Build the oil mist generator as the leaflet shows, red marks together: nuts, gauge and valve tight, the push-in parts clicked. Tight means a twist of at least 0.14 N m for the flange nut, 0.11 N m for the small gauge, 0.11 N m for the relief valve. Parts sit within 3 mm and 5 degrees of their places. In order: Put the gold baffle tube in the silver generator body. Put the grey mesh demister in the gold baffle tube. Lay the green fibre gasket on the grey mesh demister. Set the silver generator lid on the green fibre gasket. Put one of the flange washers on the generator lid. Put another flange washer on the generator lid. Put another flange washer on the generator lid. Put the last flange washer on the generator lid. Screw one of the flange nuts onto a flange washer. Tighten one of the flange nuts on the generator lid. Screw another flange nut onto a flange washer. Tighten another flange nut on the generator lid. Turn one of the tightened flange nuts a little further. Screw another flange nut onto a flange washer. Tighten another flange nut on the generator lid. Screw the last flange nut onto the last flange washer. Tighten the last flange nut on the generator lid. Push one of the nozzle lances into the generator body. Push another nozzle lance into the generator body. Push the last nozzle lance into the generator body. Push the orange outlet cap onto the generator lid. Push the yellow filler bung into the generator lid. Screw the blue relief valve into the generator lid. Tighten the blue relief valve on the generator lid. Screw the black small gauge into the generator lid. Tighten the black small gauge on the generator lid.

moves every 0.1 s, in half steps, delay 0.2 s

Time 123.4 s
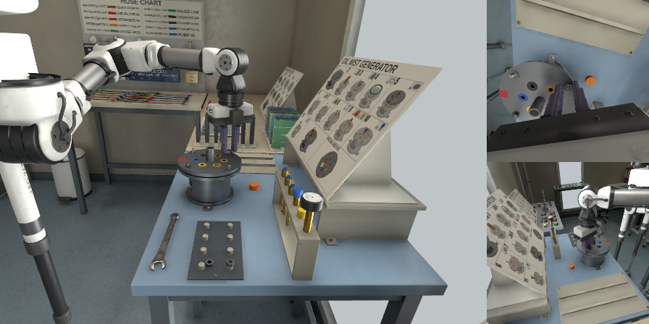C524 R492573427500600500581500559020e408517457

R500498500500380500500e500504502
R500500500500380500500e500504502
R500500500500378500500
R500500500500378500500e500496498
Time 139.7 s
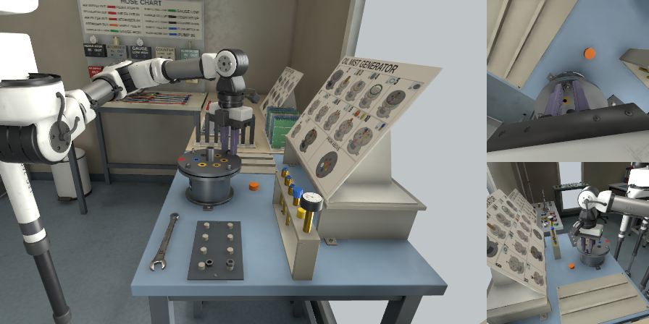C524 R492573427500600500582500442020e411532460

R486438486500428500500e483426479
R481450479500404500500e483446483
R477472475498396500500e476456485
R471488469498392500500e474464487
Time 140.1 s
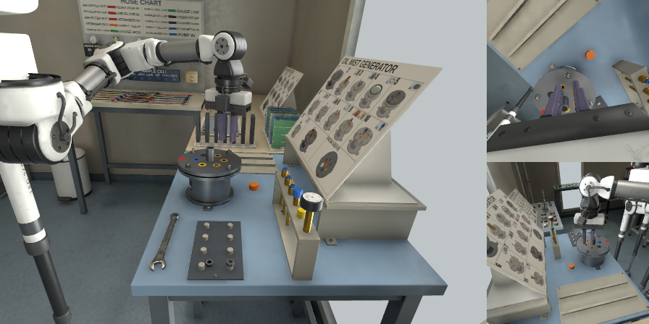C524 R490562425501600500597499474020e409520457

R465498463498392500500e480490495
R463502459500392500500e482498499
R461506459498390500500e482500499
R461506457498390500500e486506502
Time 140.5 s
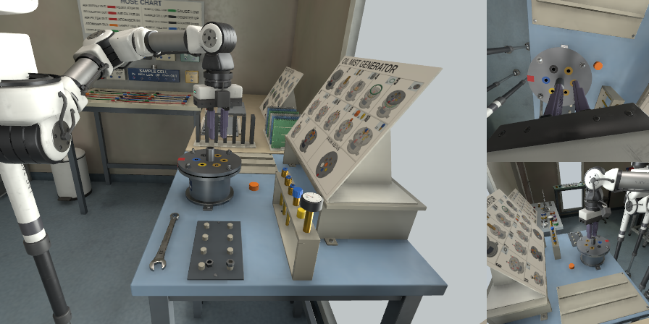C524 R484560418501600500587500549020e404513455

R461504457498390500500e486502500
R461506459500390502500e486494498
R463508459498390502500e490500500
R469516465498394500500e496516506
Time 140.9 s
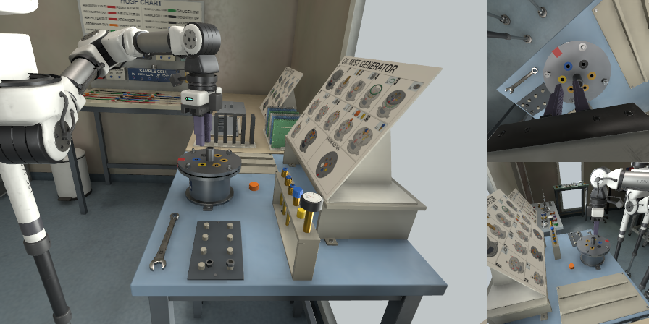C524 R476561409501600500526500597020e400513455

R475526471498404500500e494508502
R483536481500426500500e496506502
R490538490500450502500e506524510
R498524496500474500500e510528512
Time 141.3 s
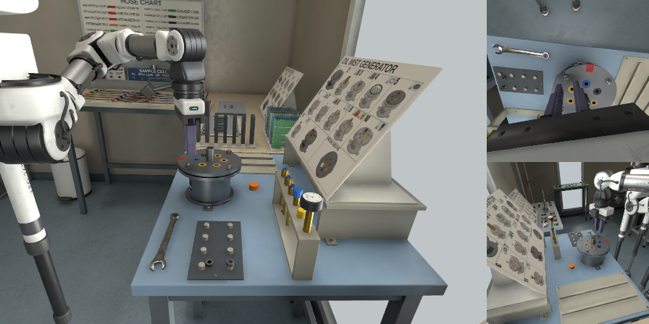C524 R470566402501600500456501590020e398514456

hold
R500500500
hold
hold
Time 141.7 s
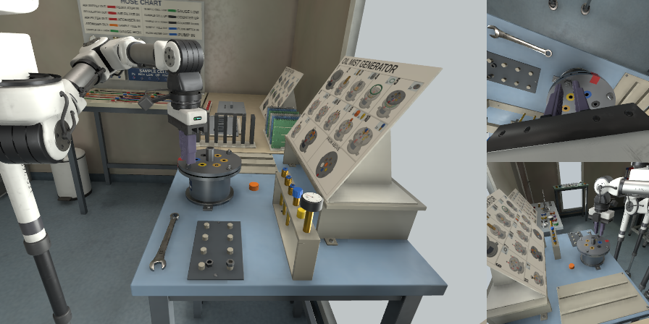C524 R469570401501600500441500581020e399518457

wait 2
R500512500500500502500
R498522500
R498518500
hold
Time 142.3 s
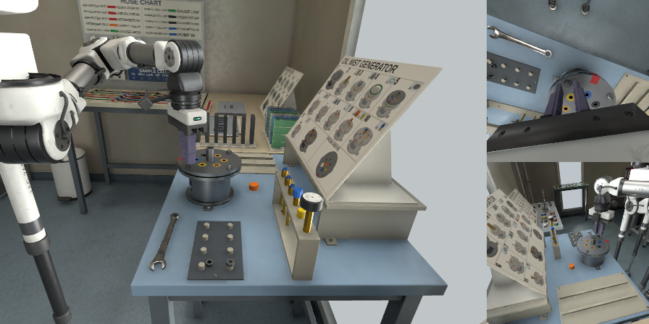C524 R469571401500600500441500581020e400518457

hold
R502500500500500500480
hold
R500500500
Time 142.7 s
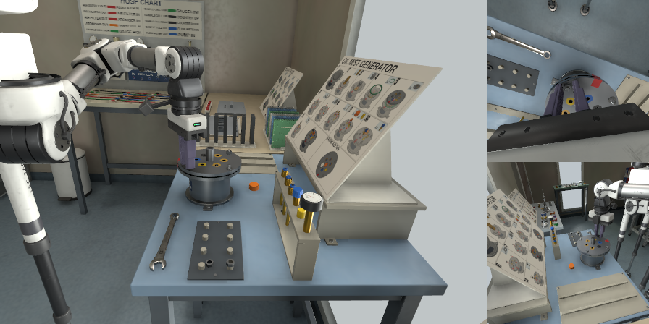C524 R469573401500600500441500581020e400519457

hold
hold
hold
hold
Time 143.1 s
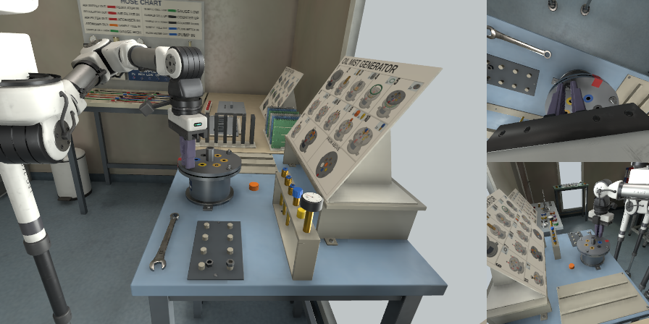C524 R469573401500600500441500581012e400519457

hold
R500500500500542500500
R500500500500584500500
R500500500500602500500
R500500500500602500500
R500500500498602500500e508526506
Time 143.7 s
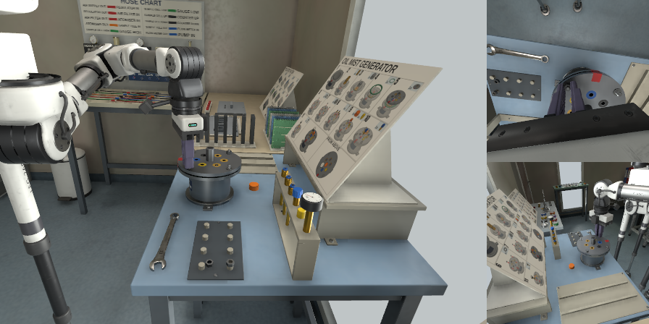C524 R469573401500600500467500594012e401523459

R500500500498602500500
R500500500500602500500e498502502
R500500500500602500500e500504502
R500500500500602500500e496494500
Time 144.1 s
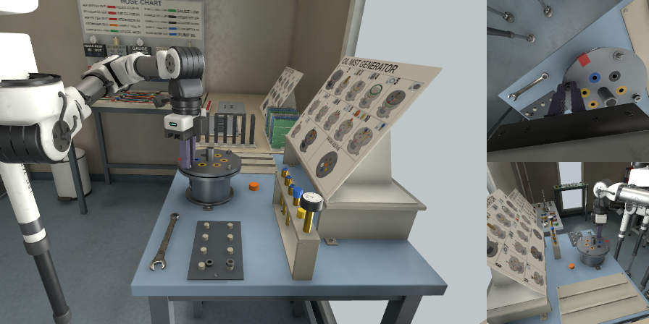C524 R469573401500600500540500592012e404530461

R500500500498602500500e500508502
R500500500498602500500e496498500
R500500500500600500500e498500502
R500500500500590500500e496488498
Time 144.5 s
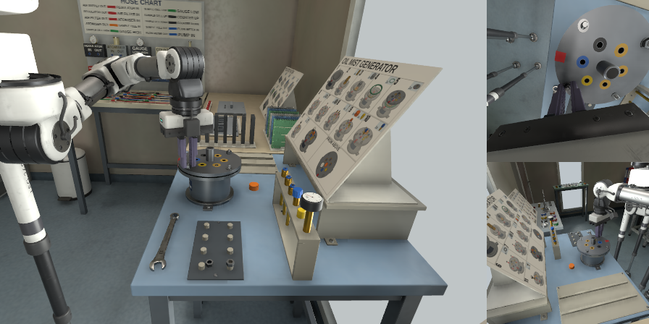C524 R469573401500600500591500541012e404530461

R500500500500580500500e498500502
R500502500500574500500e504510502
R500502500500568500500e498498500
R500502500500544500500e492486498
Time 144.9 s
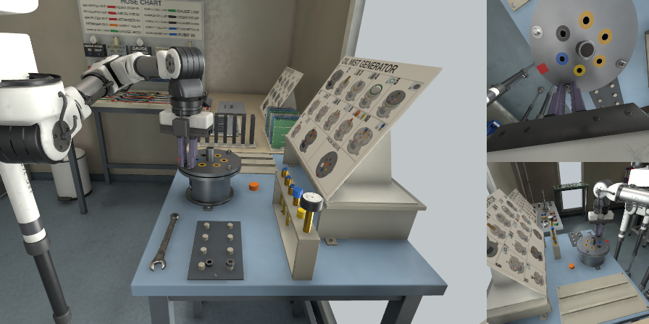C524 R469573401500600500597500477012e404529460

hold
hold
hold
R498500500500502500510
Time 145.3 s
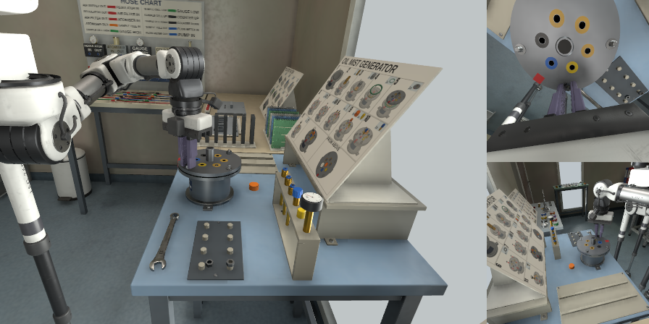C524 R469573401500600500585500447012e403528460

R498500500500502500508
hold
hold
hold
hold
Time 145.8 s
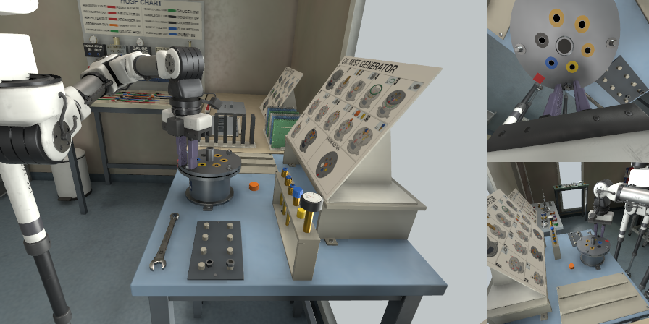C524 R469573401500600500585500447022e403528460

hold
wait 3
R502488500
R502472500500498500500
R504462494500490500500
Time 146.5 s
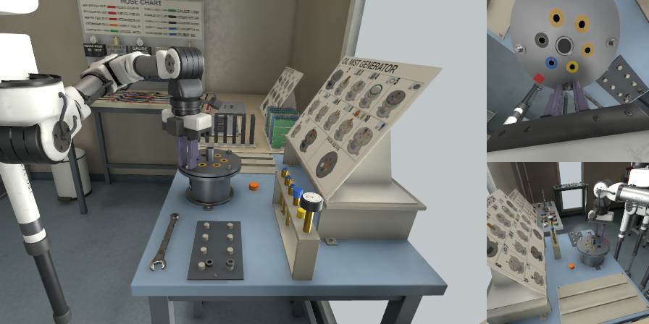C524 R469573401500600500585500447020e403528460

R507462484500476500500
R519484465500454500500
R530510445500432500500
R539530427500416500500
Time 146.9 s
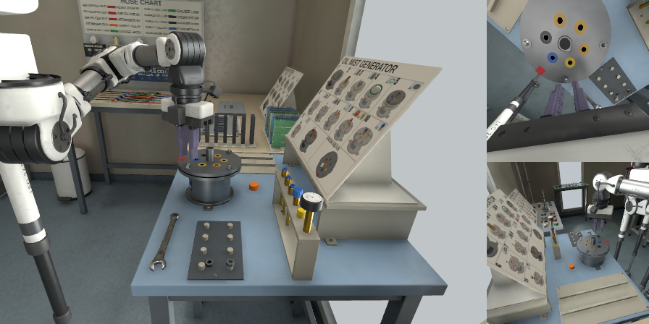C524 R470566399500600500591500458020e405523459

R543538419500408500500e597474475
R545540414500404500500e623518480
R547542412498402500500e629540476
R545540410500400500500e619524464
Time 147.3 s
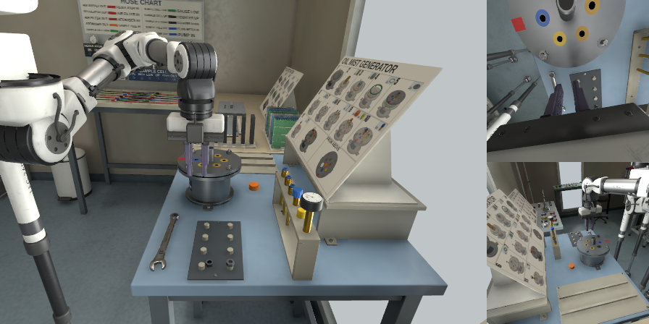C524 R478572384499600500598500517020e419513453

R545540410500398498500e614524454
R545540412500398498500e602510443
R545542412500400500500e592496435
R543538419500406500500e584512439
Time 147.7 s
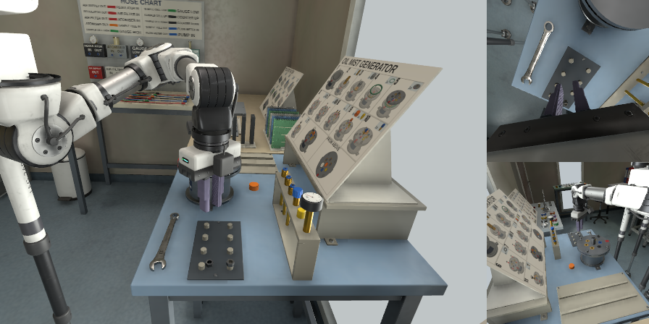C524 R488581365499600500562500578020e445519446

R539534427500418498500e572518442
R528530451500442498500e547512460
R515524473500468498500
R506516490498486498500
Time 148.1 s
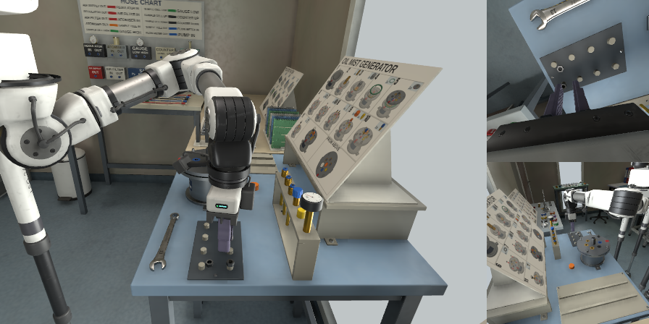C524 R497588349499600500504500600020e464521433

R502506498
R500500500500500500500
hold
hold
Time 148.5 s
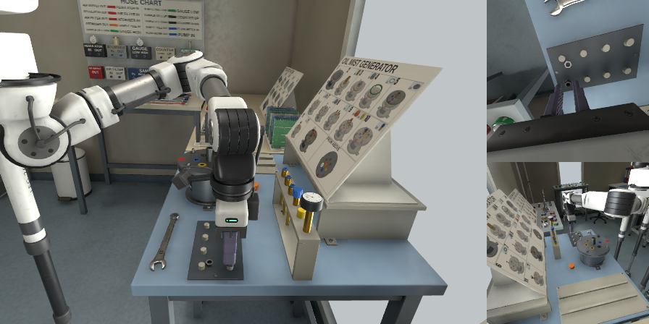C524 R498591347500600499494501600020e467522430

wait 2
R502510502
R504520502
R504522502500498500500
R502518500
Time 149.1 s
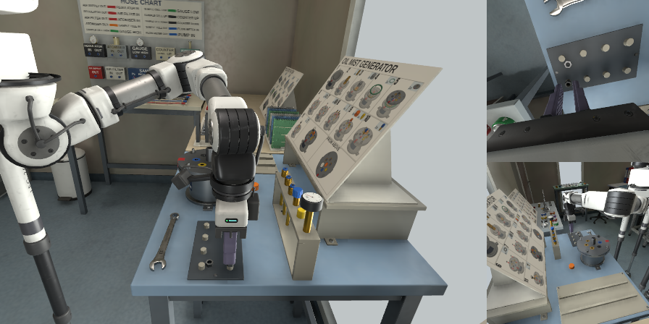C524 R498592347500600500494500600020e467522429

hold
hold
R500500500
R500500500500500500497
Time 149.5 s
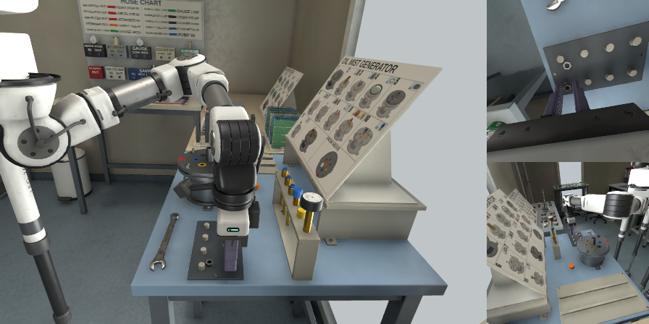C524 R499595347500600500494500600020e468523429

hold
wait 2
R500500500500500500497
hold
R500500500500500500497
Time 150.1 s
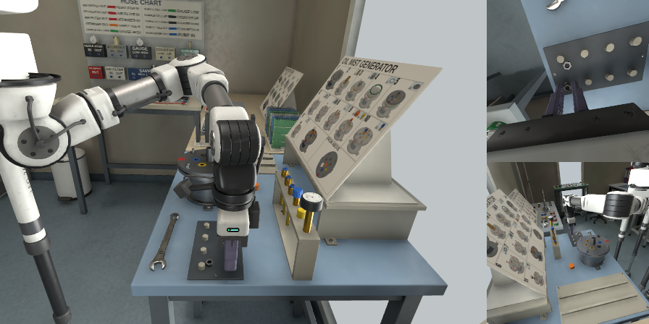C524 R499595347500600500494500600017e468523429

hold
R500500500500500500497
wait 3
R500478502500494500500
R500456508500484500500
R497440530500460500500
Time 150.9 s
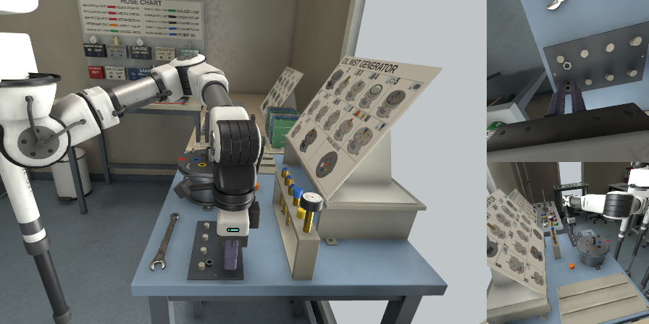C524 R499595347500600500493500600012e468523429

R496438556500436500500e453488542
R493444578500418500500e436496556
R493456592500410500500e428504560
R493460598500406500500e424504557
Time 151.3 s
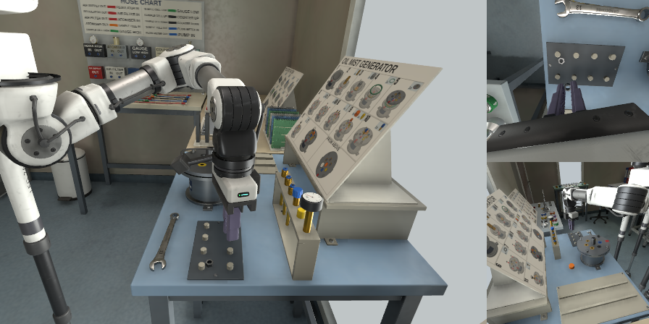C524 R498583355500600499460501592012e461519434

R493462600500406500500e418492549
R493462600500406502500e413476539
R493462598500406502500e423496535
R493460598502406502500e427500531
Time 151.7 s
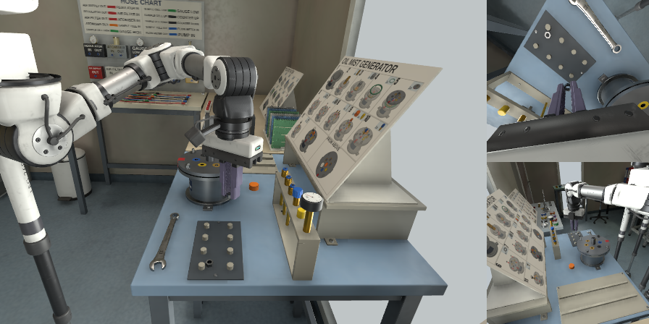C524 R496574375501600499411501546012e445518446

R493464596502410500500e425486521
R493468584502422500500
R496476566500438500500
R499492540500462500500
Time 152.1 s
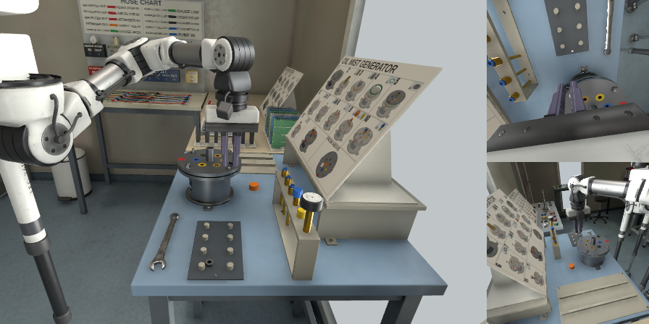C524 R494566396500600500402500481012e428516452

R499506520500482500500
R500508506500494502500
hold
R500502500502500500500
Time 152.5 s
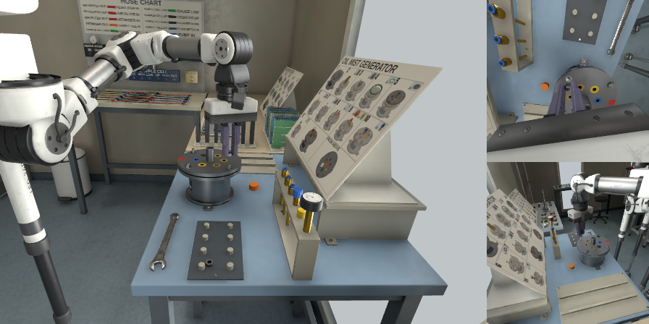C524 R494565403500600499410500457012e420513453

hold
hold
hold
hold
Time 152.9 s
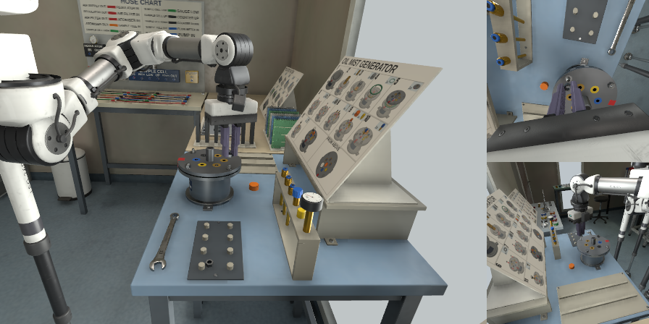C524 R494565403500600500410500457012e420513453

R498512498
R498524496498500500500
R498528496
R500522498
R500518500
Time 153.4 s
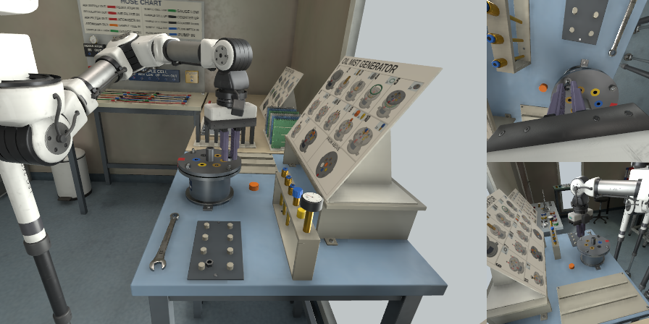C524 R494569403500600499410500457012e420514454

R500514500
R500508500
hold
hold
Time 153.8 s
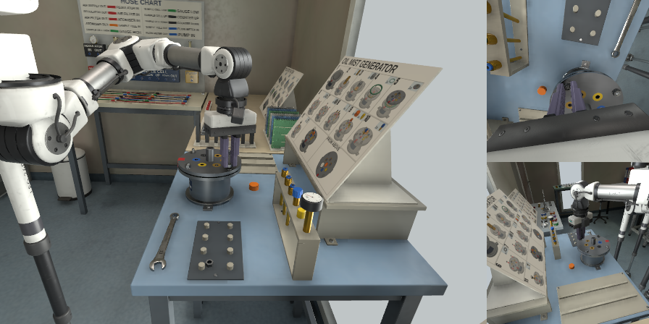C524 R494572403500600499410500457012e421515454

R500504500500548500494
R500504500500594500494e514544512
R500504498500616500494
R500504498500618500500
R500504498500620500500
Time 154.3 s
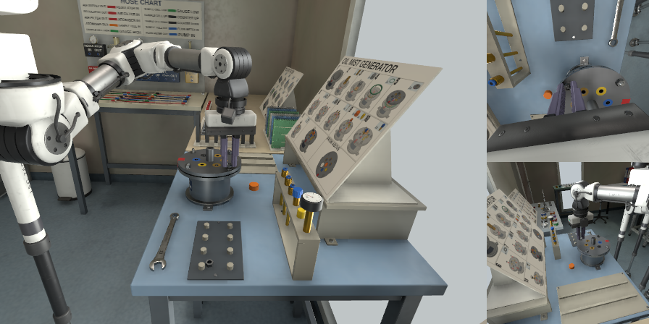C524 R494572403500600500401500488012e422519455

R500504498500620500500
R500504498500618500500e504516504
R500504498500618500500
R500504498498618500500e498498500
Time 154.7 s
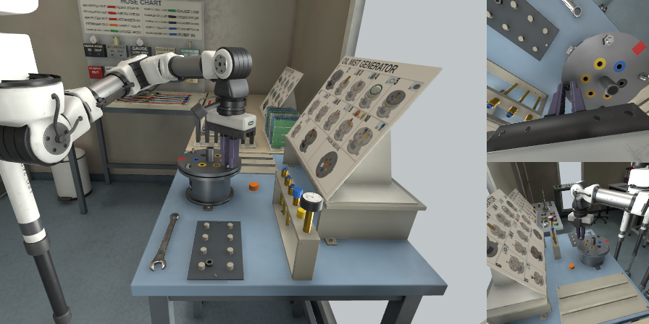C524 R494572403500600500425500567012e425528457

R500504498498620500500
R498502498500620500500e496494500
R498502498500618500500e498498500
R498502498498618500500e498500500
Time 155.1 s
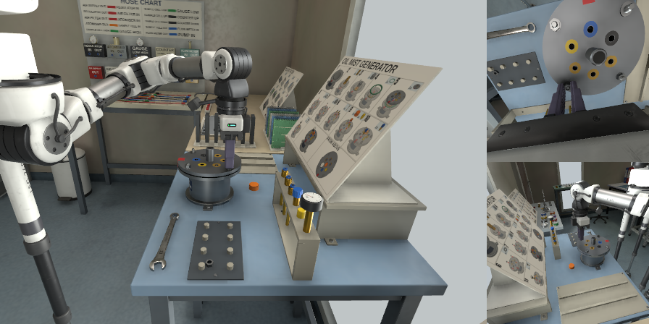C524 R494572403500600500501500600012e425529457

R498502498500620500500e500500500
R498502498500620500500e500506502
R498502498500618500500e498498500
R498502498500618500500
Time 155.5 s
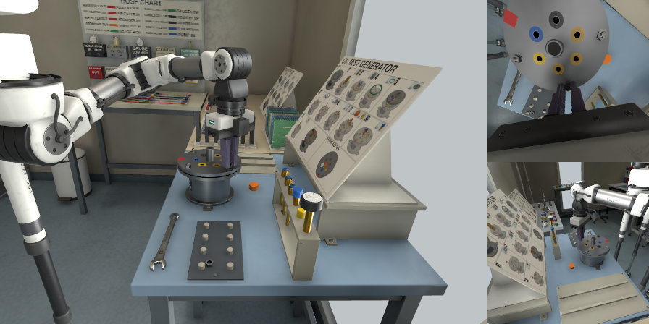C524 R494572403500600500576500565012e425528457

R498502498500620500500e498496500
R498502498500620500500e500500500
R498502498500618500500e498498500
R498502498500618502500e500500500
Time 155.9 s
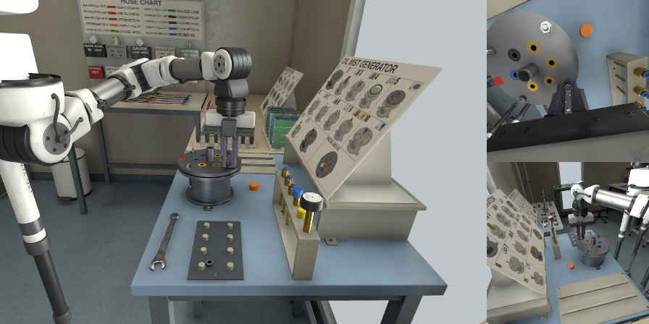C524 R494572403500600500599500486012e425529457

R498502498500620500500e500502500
R498502498500620500500e498498500
R498502498500618500500
R498502498500618500500
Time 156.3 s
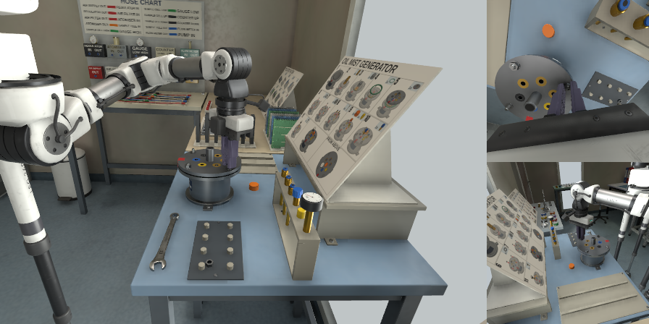C524 R494572403501600500555500416012e425529457

R498502498500612502510
R498502498500572502508
R498502498500528500500
hold
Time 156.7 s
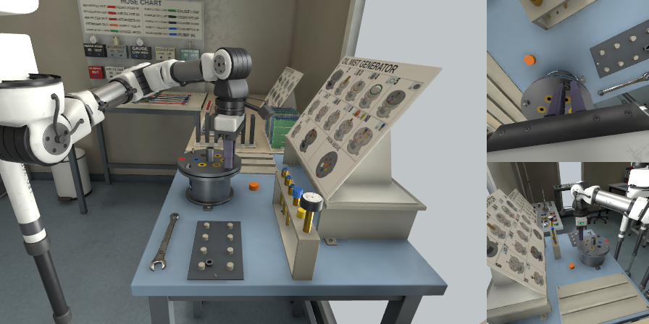C524 R494572403500600500475500403012e426533458

hold
hold
R500500500500494500500
R500500500500452500500e494478498
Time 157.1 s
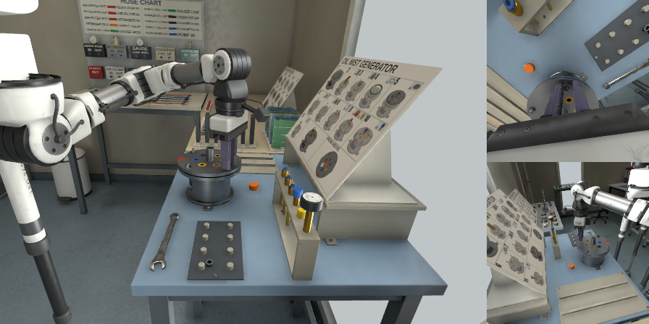C524 R493572402500600500463500407020e427535458

R500500500500408500500
R500498500500384500500
R500500500498380500500
R500500502498380500500e482454491
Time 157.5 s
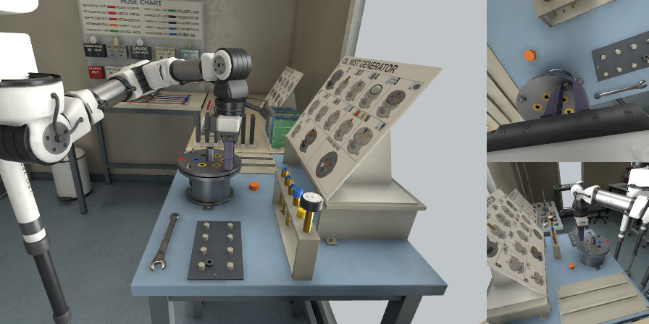C524 R494572402500600500506500400020e426531458

R500500500500380500500
R500498500500380500500
R500500500500380500500e492474494
R500500502500380500500e496488496
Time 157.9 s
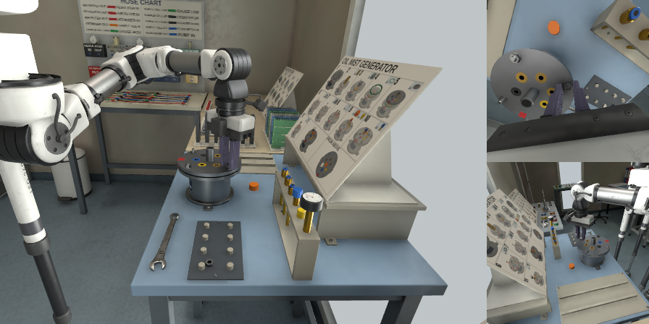C524 R494572402500600500581500441020e422521456

R500500500498380500500e500502500
R500500500498380500500e496496500
R500500500500380500500e500498500
R500500500500380502500e500496498
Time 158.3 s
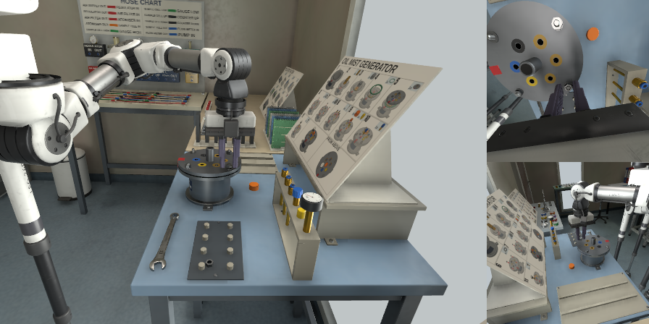C524 R494572402500600499597500524020e421518455

R500500498500380500500e504508502
R500500500500380500500e500500500
R500500500500380500500e500504502
R500500500500380500500e498494498
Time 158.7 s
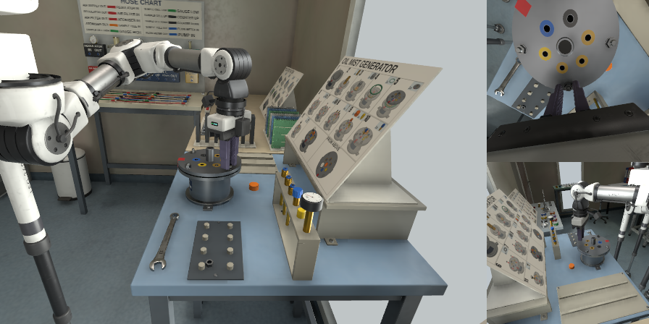C524 R494572402500600500545500590020e421518455

R500500500500380500500e500502500
R500500500500380500500e500496498
R500500500500380500500e502506502
R500500500500380500500e498496500
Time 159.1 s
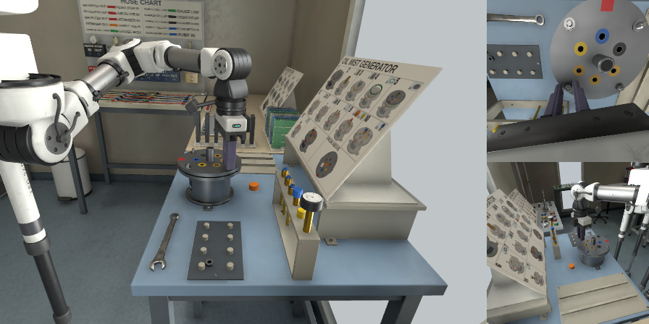C524 R493572402500600500460500592020e421517455

R500500500500380500500e502502500
R500500500500378500500e498494498
R500500500500386500480e502506502
R500500500500428502500
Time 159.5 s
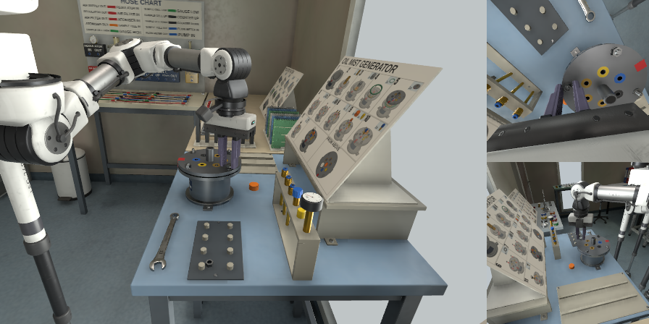C524 R494572402500600500404500529020e421517455

hold
R500500500500496500500
hold
hold
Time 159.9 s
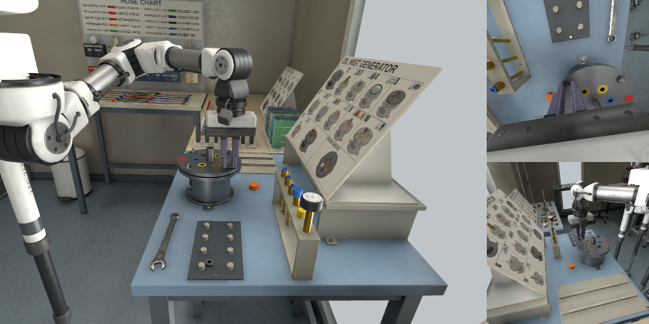C524 R494572402500600500401500486012e422518455

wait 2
R498500500500548500500
R498500500500598500500e512544512
R498500500500620500500
R498500500500622500500
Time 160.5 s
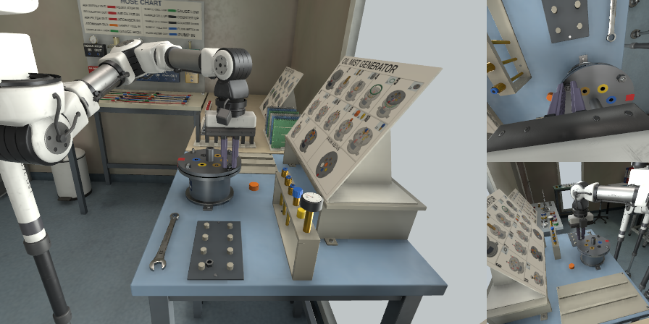C524 R494572402500600500400500497012e422519455

R500500500500620500500
R500500500500620500500e504514502
R500500498500620500500
R500500498500620500500e498496500
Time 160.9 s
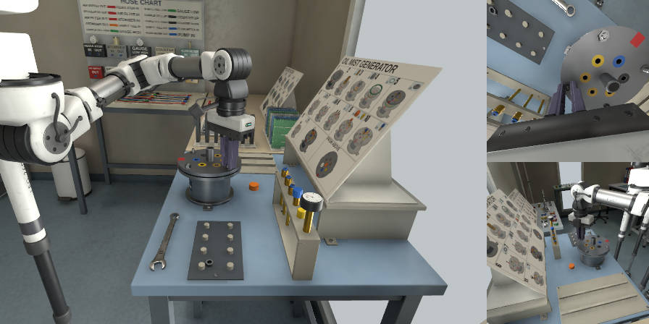C524 R494572403500600500433500575012e425528457

R500500498498620500500e498498500
R500500498500620500500e498496500
R500500498500622500500e502504500
R500500498498622500500e502506500
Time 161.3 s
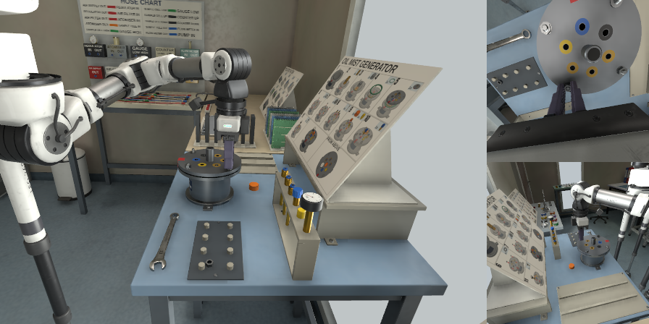C524 R494572403500600500514500599012e425528457

R500500498498620500500e500500500
R500500496500620500500
R500500496500620500500e500496500
R500500496498620500500
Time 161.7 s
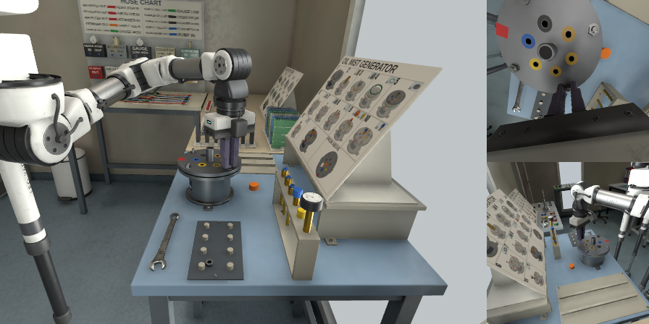C524 R494572403500600500585500553012e425529457

R498500496498620500500e496496500
R498500496498622500500e500498498
R498500496500622500500e500500500
R498500496500620500500e502502500
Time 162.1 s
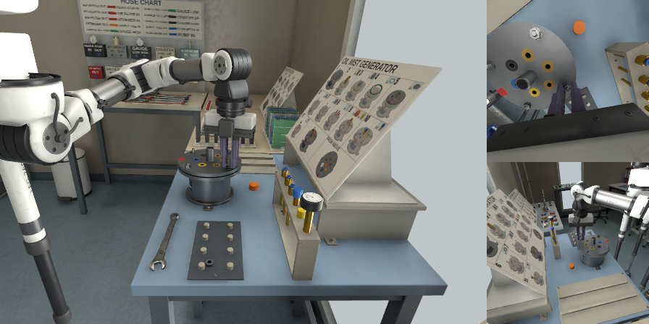C524 R494572403500600500595500469012e425529457

R498500496498620502500e504506500
R498500496500620502500e500496500
R498500498500622500500e502506500
R496500498498612500510
